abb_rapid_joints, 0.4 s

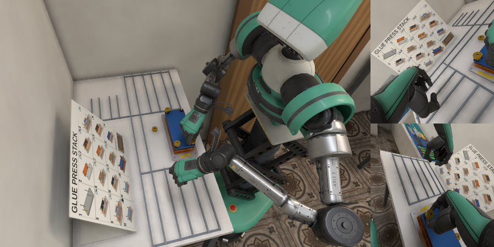R joints 25 25 -49 133 19 -87 25, 351 18 84, 1 1 -100, 79 61 1, 10, tips 15 30 124, 15 64 125, 6 45 63, -10 43 56, -22 42 51. L joints 43 71 -48 132 50 -64 41, 433 190 121, -1 -1 -100, -95 32 0, 9, tips 18 -30 107, 18 -64 108, 7 -43 74, -10 -40 66, -21 -39 60. Torso joints 265. Base. Camera 585 576 948, -21 -59 -78, -97 25 6
T_ROB_R: MoveAbsJ [24.5,24.8,-49.2,132.5,18.6,-87.1,25.1], vmax, fine, tool0;
T_ROB_R: g_MoveTo 9.5;
T_ROB_R: Set_thumb [14.7,29.8,123.7];
T_ROB_R: Set_index [15.1,64.1,124.8];
T_ROB_R: Set_middle [6.3,44.6,62.6];
T_ROB_R: Set_ring [-10.1,42.6,56.2];
T_ROB_R: Set_little [-21.8,41.7,51.2];
T_ROB_L: MoveAbsJ [43.4,70.7,-47.9,131.9,50.3,-64.3,40.7], vmax, fine, tool0;
T_ROB_L: g_MoveTo 8.7;
T_ROB_L: Set_thumb [17.8,-29.8,106.5];
T_ROB_L: Set_index [18.2,-63.5,108.1];
T_ROB_L: Set_middle [6.6,-43.4,74.2];
T_ROB_L: Set_ring [-9.7,-40.1,65.8];
T_ROB_L: Set_little [-20.9,-39.0,59.6];
Set_torso [264.7];
Set_base [0.0,0.0,0.0];

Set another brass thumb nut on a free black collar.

T_ROB_R: MoveAbsJ [24.5,24.9,-49.2,132.5,18.5,-87.0,25.1], vmax, fine, tool0;
T_ROB_R: g_MoveTo 18.7;
T_ROB_R: Set_thumb [14.4,21.5,123.9];
T_ROB_R: Set_index [15.0,72.3,125.0];
T_ROB_R: Set_middle [6.3,43.6,65.6];
T_ROB_R: Set_ring [-10.1,41.6,58.2];
T_ROB_R: Set_little [-21.8,40.7,53.2];
T_ROB_L: g_MoveTo 8.6;
T_ROB_L: Set_thumb [17.7,-29.5,106.7];
T_ROB_L: Set_index [18.1,-63.6,108.2];
T_ROB_L: Set_middle [6.6,-43.4,73.6];
T_ROB_L: Set_ring [-9.7,-40.0,65.7];
T_ROB_L: Set_little [-20.6,-39.0,59.7];
Set_base [0.1,0.0,0.0];
